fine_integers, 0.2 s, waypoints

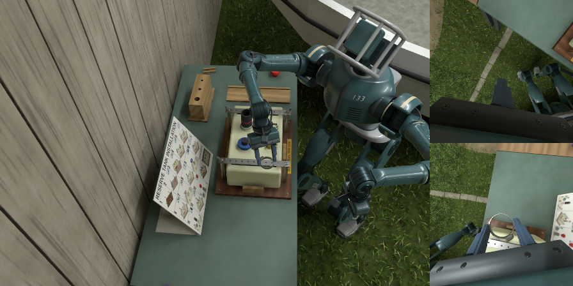R 531 -28 283, 17 37 -91, 90 -43 0, 51. L 491 330 291, -1 0 -100, -51 -86 0, 0. Base. Camera 1234 634 1593, -36 -51 -78, -75 65 -8
53131,-2755,28335,-24232,-15365,-5181,5130,49081,33043,29108,30252,-8374,-76,0,0,0,0

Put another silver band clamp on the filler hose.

53105,-2728,28374,-24256,-15330,-5173,4631,49070,33100,29100,30277,-8279,-86,9,-179,2180,-1596
